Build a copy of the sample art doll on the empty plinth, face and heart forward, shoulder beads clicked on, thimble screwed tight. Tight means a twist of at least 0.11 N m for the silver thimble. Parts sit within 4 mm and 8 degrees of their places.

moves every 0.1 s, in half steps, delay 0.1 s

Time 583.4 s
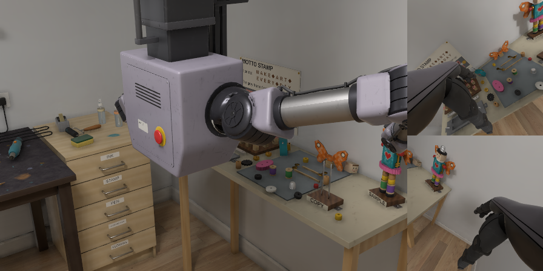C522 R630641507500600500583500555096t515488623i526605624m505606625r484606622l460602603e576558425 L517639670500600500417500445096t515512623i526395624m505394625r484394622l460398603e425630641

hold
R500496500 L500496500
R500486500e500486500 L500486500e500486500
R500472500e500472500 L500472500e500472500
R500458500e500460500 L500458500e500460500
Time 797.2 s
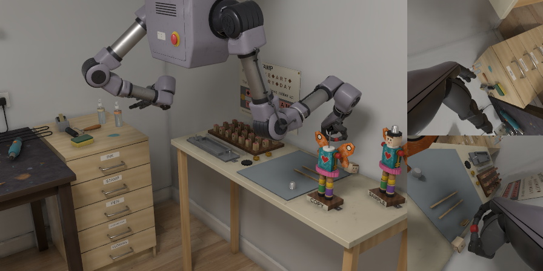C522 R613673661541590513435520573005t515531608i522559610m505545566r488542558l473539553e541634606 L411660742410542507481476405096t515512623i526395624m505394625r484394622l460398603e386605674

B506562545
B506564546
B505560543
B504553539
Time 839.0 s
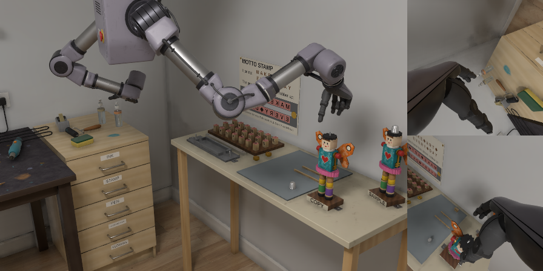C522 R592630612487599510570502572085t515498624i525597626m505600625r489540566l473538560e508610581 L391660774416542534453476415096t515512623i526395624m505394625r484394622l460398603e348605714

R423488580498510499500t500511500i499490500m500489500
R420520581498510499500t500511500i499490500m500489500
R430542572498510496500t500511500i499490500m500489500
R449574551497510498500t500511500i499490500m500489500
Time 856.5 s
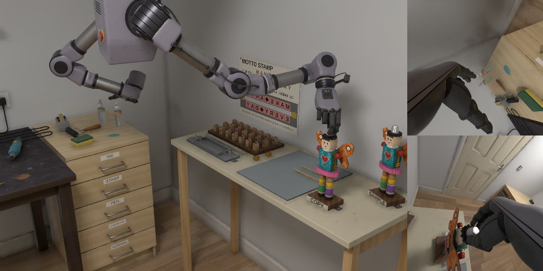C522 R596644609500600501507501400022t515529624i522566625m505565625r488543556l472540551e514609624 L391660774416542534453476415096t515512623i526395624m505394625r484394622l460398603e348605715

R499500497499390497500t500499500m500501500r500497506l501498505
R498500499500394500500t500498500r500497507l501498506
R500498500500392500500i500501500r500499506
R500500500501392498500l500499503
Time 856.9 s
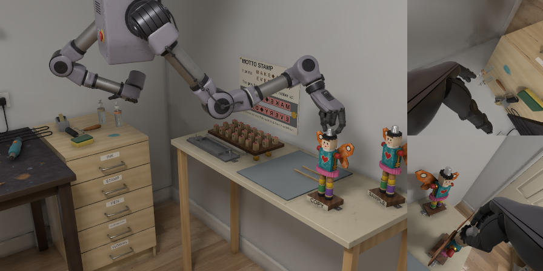C522 R595644609499600500575501434024t515527624i522566625m505566625r489540561l473538556e500622615 L391660774416542534453476415096t515512623i526395624m505394625r484394622l460398603e348605715

R500500500501390498500m500501500l500500502
R500498500503394499500r500500501l500500502
R500498500503394499500r500500501
R498498499503392499500
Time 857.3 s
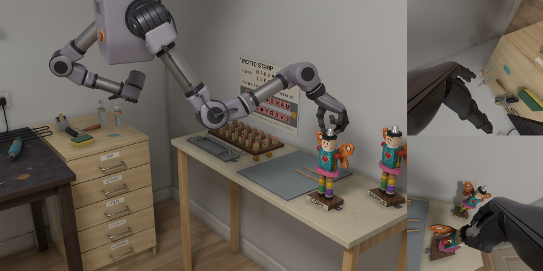C522 R595644609499600499600501506026t515526624i522567625m505567625r489540565l473538559e496624597 L391660774416542534453476415096t515512623i526395624m505394625r484394622l460398603e348605715

R500498500503392502500
R501498498503392502500
R501498498503394502500
R501498498503394502500
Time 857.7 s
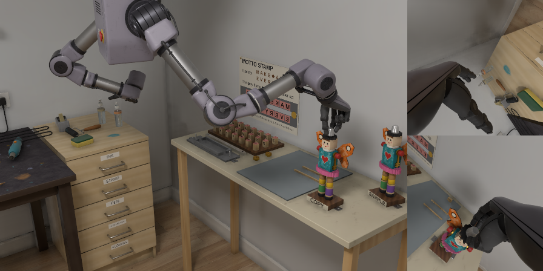C522 R595644609499600498567502574026t515526624i522567625m505567625r489540566l473538559e503616584 L391660774416542534453476415096t515512623i526395624m505394625r484394622l460398603e348605715

R503496499502394501500
R501496498502396501500
R500498500502410501500
R499496502501430503500
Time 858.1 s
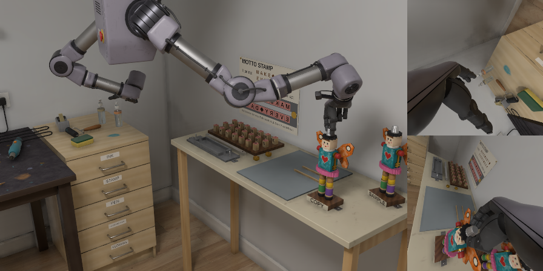C522 R595645608501600499498501600026t515526624i522567625m505567625r489540566l473538559e519601590 L391660774416542534453476415096t515512623i526395624m505394625r484394622l460398603e348605714

R496496502501462503500
R497496501499486502500
hold
hold
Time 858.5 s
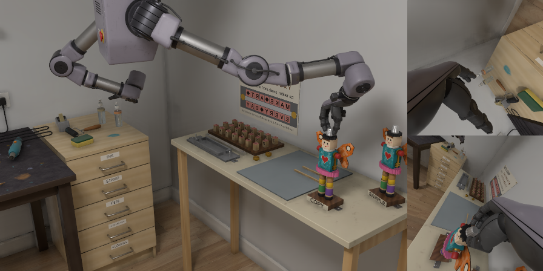C522 R595644608500600500466500594026t515526624i522567625m505567625r489540566l473538559e528589598 L391660774416542534453476415096t515512623i526395624m505394625r484394622l460398603e348605714

hold
hold
R501500503t500503500i500498500m500498500
R501500503502502501500t500504500i500496500m500496500
Rt500504500
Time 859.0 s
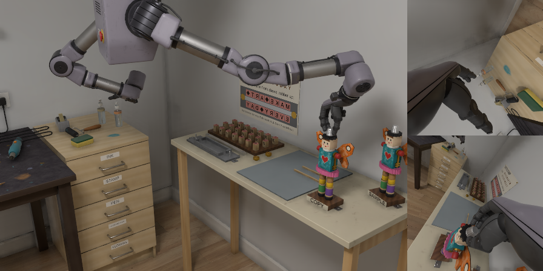C522 R595644608500600499466501594025t515527624i522567625m505567625r489540566l473538559e528589598 L391660774416542534453476415096t515512623i526395624m505394625r484394622l460398603e348605715

R501500498502504501500t500499500i500496500m500496500
R500502500500524500500t500499500i500501500m500501500
R501502498500550500500t501506499i500499500m500499500r500500499l500500499
R498504499500576500500t501512497i500496499m500497499r500500497l500500497
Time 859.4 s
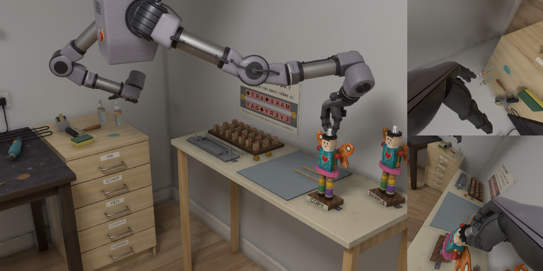C522 R595644609500600500473500596020t515528624i522563625m505563625r489540566l473538559e527591597 L391660774416542534453476415096t515512623i526395624m505394625r484394622l460398603e348605715

R500500500500596500500t501514496i500494498m500494498
R498500503502606501500i499493498r500500497l500500498
R498500503503610499500i499492498m500494498r500500497l500500498
R499500502501608498500t502511497l500500498
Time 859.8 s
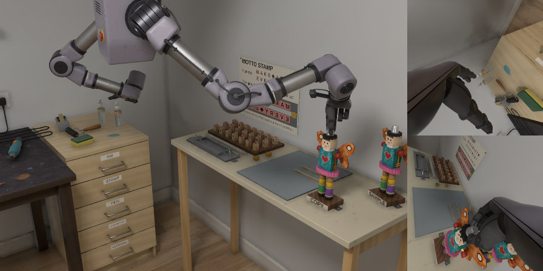C522 R595644609499600499535501594016t514532623i522563625m505562625r489540563l473538557e511609585 L391660774416542534453476415096t515512623i526395624m505394625r484394622l460398603e348605715

R501500503501608498500r500500497l500500498
R501500503501608498500m500495498l500501498
R501500503499610497500t502512497r500501497l500501498
R501500503498610499500
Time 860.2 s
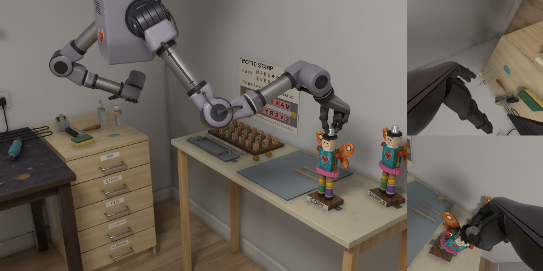C522 R595644609499600501590501543015t514532624i522563625m505562625r489540559l473538554e498621587 L391660774416542534453476415096t515512623i526395624m505394625r484394622l460398603e348605714

R501500503498612499500r500501498l500501498
R502500501498610499500
R502502501498610499500
R502502501497608501500r500502499l500501499
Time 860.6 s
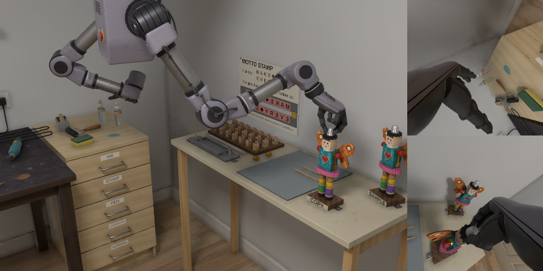C522 R595644609500600501594500467016t514532624i522563625m505562624r488541557l472539552e497625606 L391660774416542534453476415096t515512623i526395624m505394625r484394622l460398603e348605714

R502500501497610501500
R502500501497610501500
R502502501497608501500
R500502500499608502500
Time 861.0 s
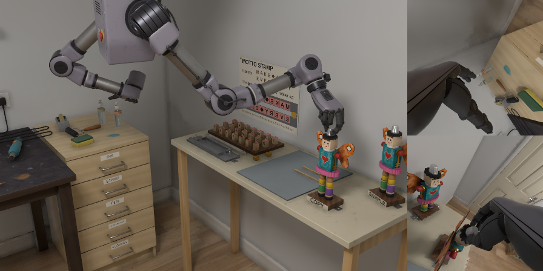C522 R596644609501600501543501410016t514531624i522562625m505561624r488543556l472540551e506617620 L391660774416542534453476415096t515512623i526395624m505394625r484394622l460398603e348605714

R500500500499606502500
R498500499499590502500
R498500499499568502500
R498500499499538502500
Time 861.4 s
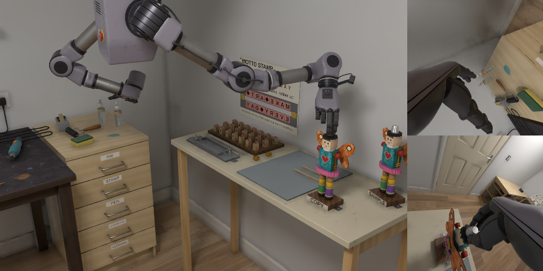C522 R596644609501600500473500404016t514531624i522562625m505562624r488543556l472540551e521599626 L391660774416542534453476415096t515512623i526395624m505394625r484394622l460398603e348605714

Rt503513496
R498500499500502500500t503508498i500496499m500498499
hold
hold
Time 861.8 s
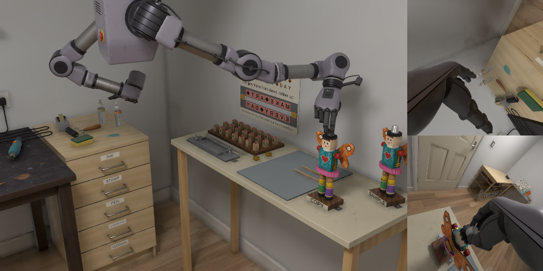C522 R595644609501600500457500410016t515531624i522563625m505562624r488543556l472540551e525592627 L391660774416542534453476415096t515512623i526395624m505394625r484394622l460398603e348605714

Rt501506499i500496499
Rt500502500i500499500m500499500
Rt499500500i500501500m500501500
R502502501500496500500t500499500
R502502501500476500500i500501500m500501500
R500500500500452500500t501499500i500501500m500501500
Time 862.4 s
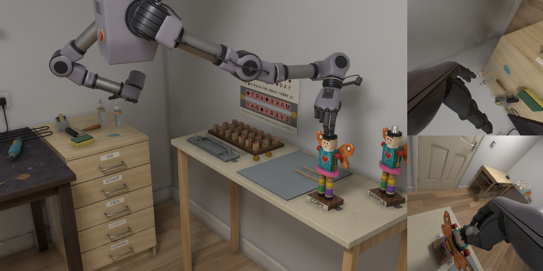C522 R596644609500600500458500409019t515530624i522564625m505563625r488543556l472540551e525592627 L391660774416542534453476415096t515512623i526395624m505394625r484394622l460398603e348605715

R497502501500424500500t500498500i500503500m500503500
R499502502500404500500t500497499m500503500
R499502502500394500500t500498500
R500500500498392499500t500499500r500498504l500498504
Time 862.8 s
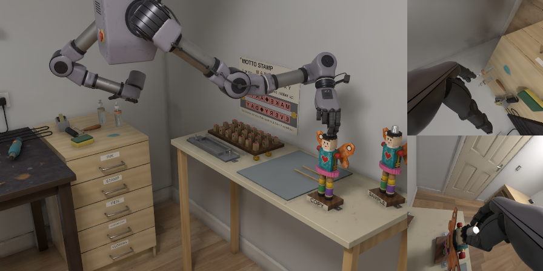C522 R596644609500600500506500400023t515528624i522567625m505566625r488543556l472540551e514608624 L391660774416542534453476415096t515512623i526395624m505394625r484394622l460398603e348605715

R499500497499390497500r500497506l501498505
R498500499501392498500r500497507l501498506
R498500499501392498500m500501501r500499506l500499504
R500500500501390498500r500500504l500499503
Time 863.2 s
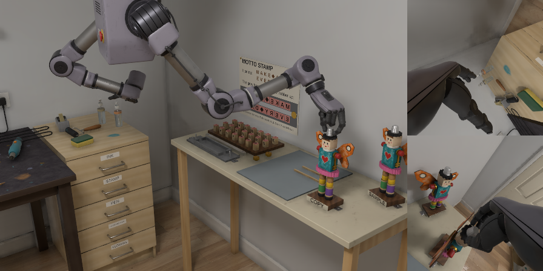C522 R595644609500600500580500440025t515527624i522567625m505566625r489540562l473538557e498624611 L391660774416542534453476415096t515512623i526395624m505394625r484394622l460398603e348605715

R500500500500390500500l500500502
R500498500502394501500r500500501
R500498500503392499500r500500501
R500498500503390499500
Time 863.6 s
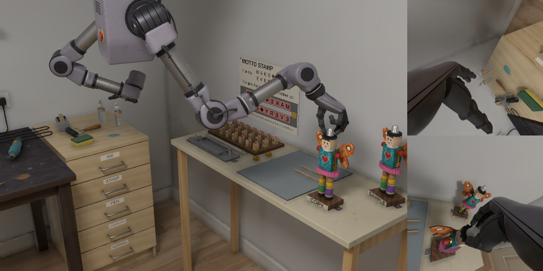C522 R595645609500600499599501514026t515527624i522567625m505568626r489540565l473538559e496623592 L391660774416542534453476415096t515512623i526395624m505394625r484394622l460398603e348605715

R500498500503392502500
R501498498503392502500
R500498496503392502500
R501498498503392502500
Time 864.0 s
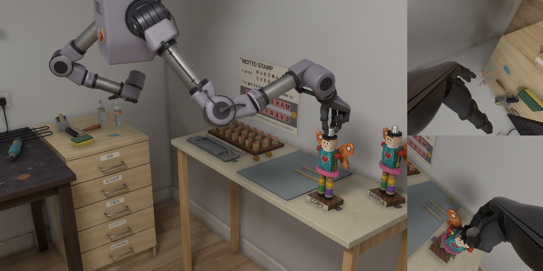C522 R595645609500600499568501574026t515527624i522567625m505568626r489540566l473538559e503616584 L391660774416542534453476415096t515512623i526395624m505394625r484394622l460398603e348605715

R501498498502394501500
R501498498502396501500
R500498500502410501500
R500496504501432503500
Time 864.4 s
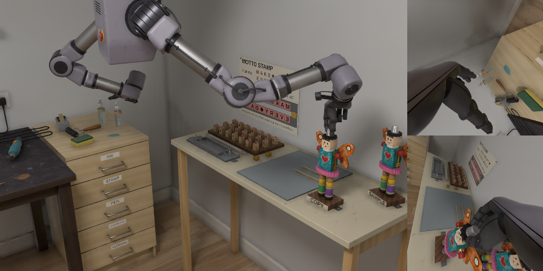C522 R595645608501600499498501600026t515527624i522567625m505568626r489540566l473538559e519601590 L391660774416542534453476415096t515512623i526395624m505394625r484394622l460398603e348605714

R496496502501460503500
hold
R498500499
hold
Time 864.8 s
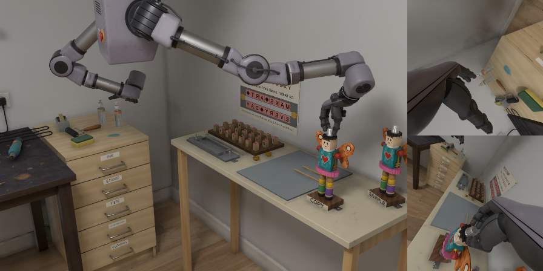C522 R595644609500600501466499594026t515527624i522567625m505568626r489540566l473538559e529589598 L391660774416542534453476415096t515512623i526395624m505394625r484394622l460398603e348605714

hold
R500498500497500501500t500501500i500498500m500497500
R501498498t500505500i499495500m500494500
Ri499495500
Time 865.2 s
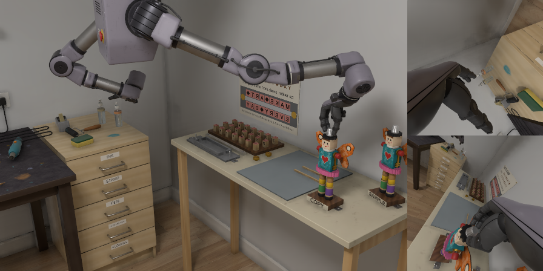C522 R595644609499600500466500594025t515527624i522567625m505567626r489540566l473538559e529588599 L391660774416542534453476415096t515512623i526395624m505394625r484394622l460398603e348605715

R501498498500504500500t500505500i500495500m500496500
R500500500500524500500t500502499i500498499m500498499
R500500500500550500500t501508498i500496499m500496498r500500498l500500499
R498502499500576500500t502513496i500494498m500494497r500500497l500500497
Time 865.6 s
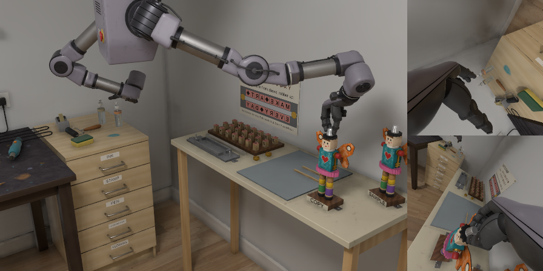C522 R595644609499600499477501597018t515530624i522563625m505562626r489540566l473538559e524595594 L391660774416542534453476415096t515512623i526395624m505394625r484394622l460398603e348605715

R500502500500596500500t502514496i499493498r500500497
R499502502501604498500i499492497m500493497r500500497l500500498
R499500502501610498500r500500497l500500498
R499500502503608499500r500500497l500500498
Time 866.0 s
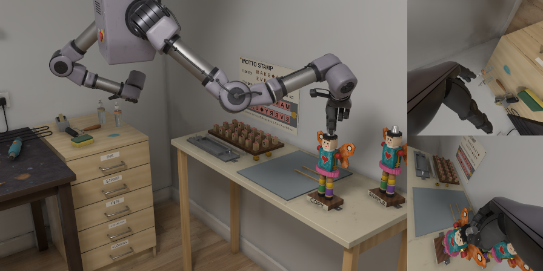C522 R595644609499600499535502594015t515532624i522562625m505561625r489540563l473538556e511609585 L391660774416542534453476415096t515512623i526395624m505394625r484394622l460398603e348605715

R501500503503610499500t502513496r500500497l500500498
R502500501501608498500
R501502503499610497500r500501497l500501498
R502502501498608499500
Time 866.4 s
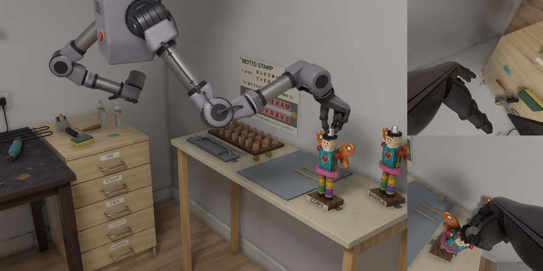C522 R595644609498600501591501542015t515531624i522562625m505561625r489540559l473538554e499620587 L391660774416542534453476415096t515512623i526395624m505394625r484394622l460398603e348605714

R502500501498608499500
R502500501497608501500m500494498r500501499l500501498
R500502500497610501500
R502502501497612501500
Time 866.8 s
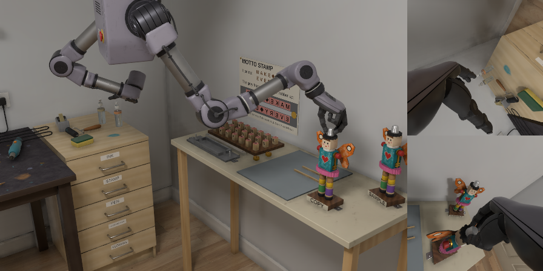C522 R595644609500600502595501468015t515531624i522562625m505561625r488541557l473539552e497624606 L391660774416542534453476415096t515512623i526395624m505394625r484394622l460398603e348605714

R502502501497608501500
R502500501499610502500
R500502500499608502500
R500502500499608502500
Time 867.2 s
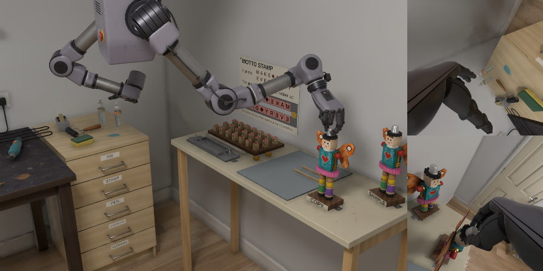C522 R596644609501600502534502406015t515531624i522562625m505561625r488542556l472539551e510613622 L391660774416542534453476415096t515512623i526395624m505394625r484394622l460398603e348605714

R499502502499604502500
R500500500499590502500
R498500499498566503500
R498500499499540502500
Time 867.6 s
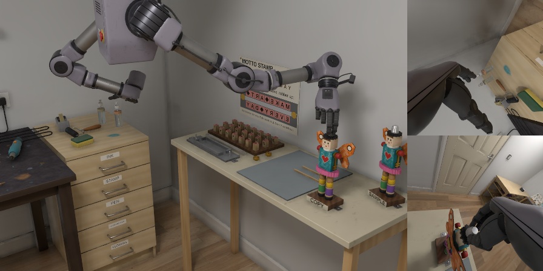C522 R596644609501600501468501405015t514531624i522561625m505561625r488542556l472539551e523595626 L391660774416542534453476415096t515512623i526395624m505394625r484394622l460398603e348605714

hold
hold
hold
Rt502511497i500495499m500495498r500501500l500501500
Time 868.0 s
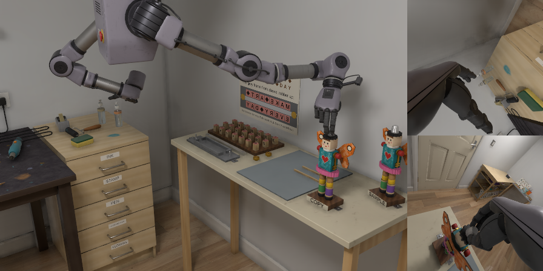C522 R596644609501600500457501410015t514531624i522561625m505561625r488542556l472539551e525592626 L391660774416542534453476415096t515512623i526395624m505394625r484394622l460398603e348605714

Rt501504499i500498499m500498499
Rt500499500i500500499m500501500r500499500l500499500
R500500500500496500500i500501500r500499500l500499500
R500500500500476500500t500499500m500501500
R500502500500452500500i500501500m500501500
R499502502500424500500t500497500i500503500m500503500
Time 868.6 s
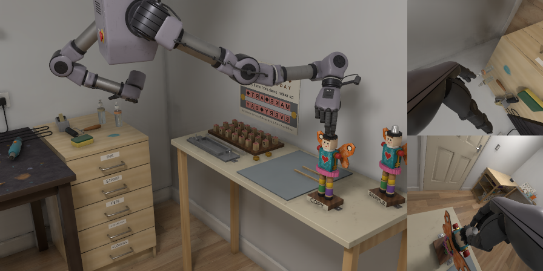C522 R596644609501600501468501405019t514529624i522563625m505563625r488542556l472539551e523595626 L391660774416542534453476415096t515512623i526395624m505394625r484394622l460398603e348605715

R499502502500404500500m500503500
R498502499500394500500i500501500
R498500499498390499500i500501500m500502500r500500502l500500502
R500500500499390497500t501500500r500499505l500499504
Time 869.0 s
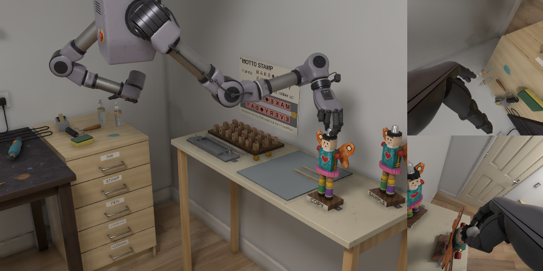C522 R596644609500600501535501406024t514526624i522566625m505566625r488542556l472539551e510613623 L391660774416542534453476415096t515512623i526395624m505394625r484394622l460398603e348605715

R500500500501394498500r500499505l500499506
R501500498501392498500i500501500r500499506l500499505
R500498500501392498500r500499505l500499504
R499500502501390498500
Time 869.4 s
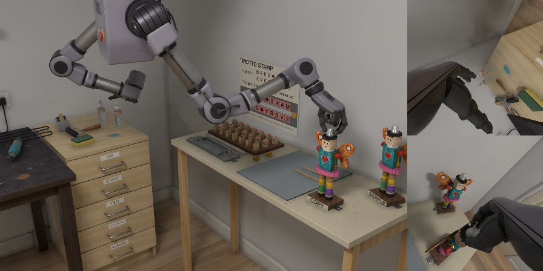C522 R595644609499600500591501458026t515526624i522567625m505567625r489540563l473538557e498623611 L391660774416542534453476415096t515512623i526395624m505394625r484394622l460398603e348605715

R500500500502394501500r500500502l500500502
R500498500502394501500
R501498498503392499500
R501498498504392500500
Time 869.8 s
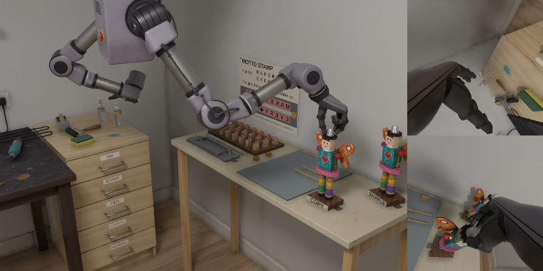C522 R595645609499600499590501543026t515526624i522567625m505567625r489540566l473538560e498621588 L391660774416542534453476415096t515512623i526395624m505394625r484394622l460398603e348605715

R501498498503392502500
R501498498503394502500
R501498498503394502500
R501498498502392501500
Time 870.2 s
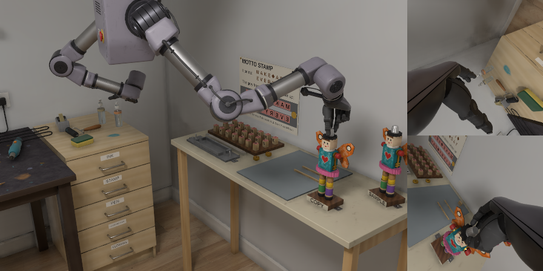C522 R595645609499600499544501590026t515526624i522567625m505567625r489540566l473538560e507613584 L391660774416542534453476415096t515512623i526395624m505394625r484394622l460398603e348605715

R502496501502394501500
R500496500502410501500
R499496502501432503500
R497498501501460503500
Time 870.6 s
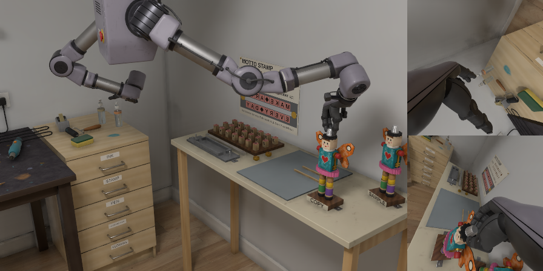C522 R595644608501600500477501597026t515526624i522567625m505567625r489540566l473538560e523596594 L391660774416542534453476415096t515512623i526395624m505394625r484394622l460398603e348605714

hold
hold
hold
hold
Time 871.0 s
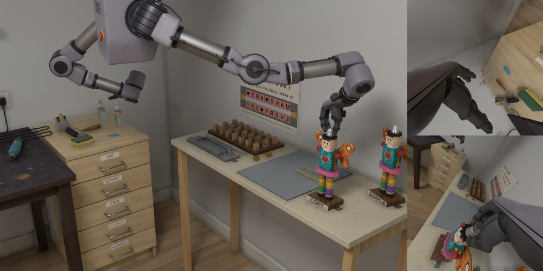C522 R595644608500600500466500594026t515526624i522567625m505567625r489540566l473538560e529588598 L391660774416542534453476415096t515512623i526395624m505394625r484394622l460398603e348605714

hold
Rt500503500i500498500m500496500
R499498502499500502500t500504500i500497500m500495500
Rt500504500i500497500m500495500
R500500500500504500500t500504500i500497500m500497500
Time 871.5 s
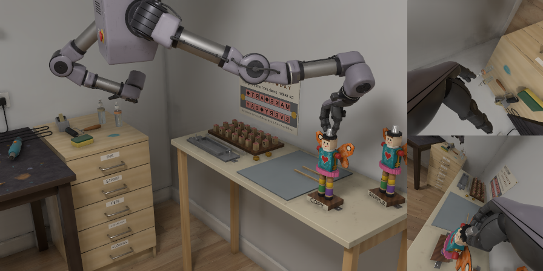C522 R595644609499600499466500594020t515529624i522564625m505563625r489540566l473538560e529588599 L391660774416542534453476415096t515512623i526395624m505394625r484394622l460398603e348605715

R500502500500524500500t500499500i500497500
R500502500498548499500t500501500i500501501
R498502499500576500500t501506499i500499500m500497499r500500499l500500499
R498502499500598500500t501513497i500497499m500495498r500500497l500500497
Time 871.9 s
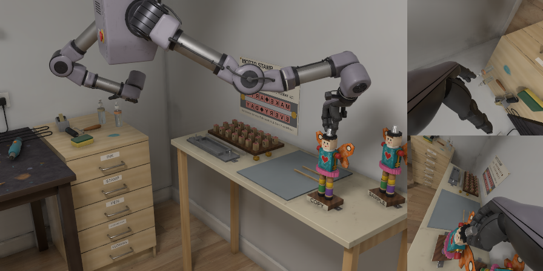C522 R595644609499600498489502599019t515529625i522564626m505561625r489540566l473538560e524595595 L391660774416542534453476415096t515512623i526395624m505394625r484394622l460398603e348605715

R497502501503606499500t501514496i500493498m500493497
R498502503503608499500r500500497l500500498
R499502502501610498500t502513496i499492498m500492497r500500497l500500498
R501502503501610498500l500500498
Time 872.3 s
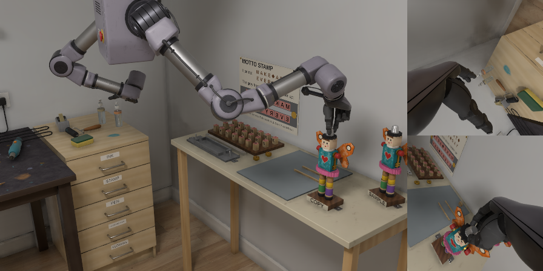C522 R595644609498600499567502574015t514532624i522563625m505561625r489540562l473538556e504615583 L391660774416542534453476415096t515512623i526395624m505394625r484394622l460398603e348605714

R501502503501610498500r500500497l500500498
R499502502501610498500l500500498
R500502500498608499500t503514496r500501497l500501498
R502502501498610499500
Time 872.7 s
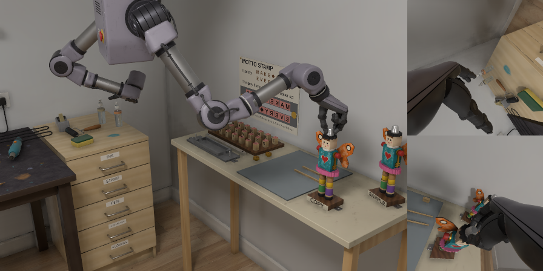C522 R595644609499600501600501506015t514531624i522563625m505560625r488540558l473538554e496624596 L391660774416542534453476415096t515512623i526395624m505394625r484394622l460398603e348605714

R502502501497610501500
R501502503499610502500r500501499l500501498
R501502503499608502500
R501502503497608501500
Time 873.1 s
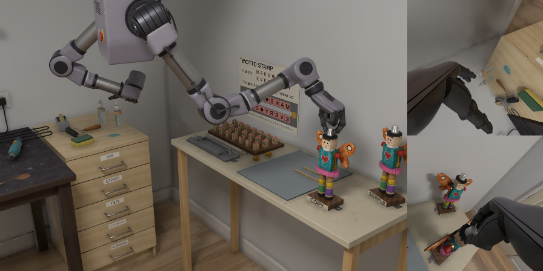C522 R595644609500600502575502433015t515531624i522563625m505560625r488542557l472539551e500622614 L391660774416542534453476415096t515512623i526395624m505394625r484394622l460398603e348605714

R502502501497608501500r500501499l500501499
R502502501497608501500
R500502500499610502500
R499502502499604502500
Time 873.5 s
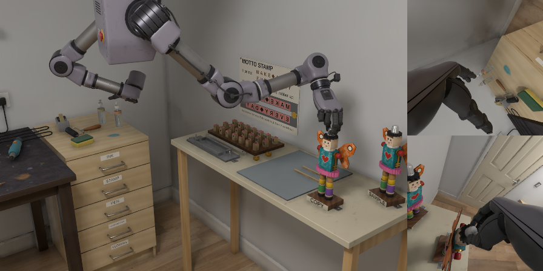C522 R596644609501600501516501401015t515531624i522563625m505560625r488543556l472540551e509613622 L391660774416542534453476415096t515512623i526395624m505394625r484394622l460398603e348605714

R498502499499588502500
R498502499499568502500
R498502499499538502500
hold
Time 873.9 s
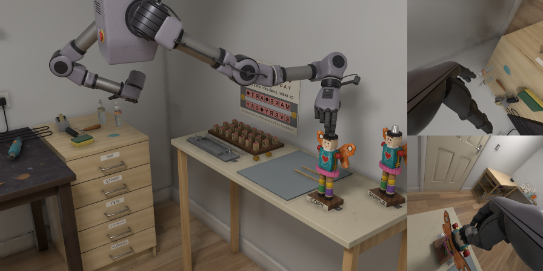C522 R596644609502600500460501409015t515531624i522563625m505560625r488543556l472540551e523596626 L391660774416542534453476415096t515512623i526395624m505394625r484394622l460398603e348605714

R498502499501502503500
hold
hold
Rt502510497i500495498m500495498
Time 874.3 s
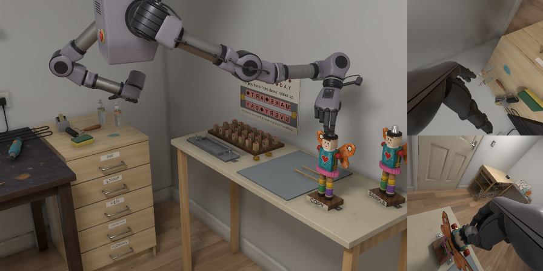C522 R595644608500600500457500410016t515531624i522563625m505560625r488543556l472540551e525592627 L391660774416542534453476415096t515512623i526395624m505394625r484394622l460398603e348605714

Rt501503499i500498499m500498499
Rt500499500i500501500m500501500
R500502500500496500500
R500502500500476500500i500501500m500501500
R499502502501452498500t500499500i500501500m500501500
R499502502501424498500t500497500i500503500m500503500
R500500500500404500500t500496500i500504500m500505500
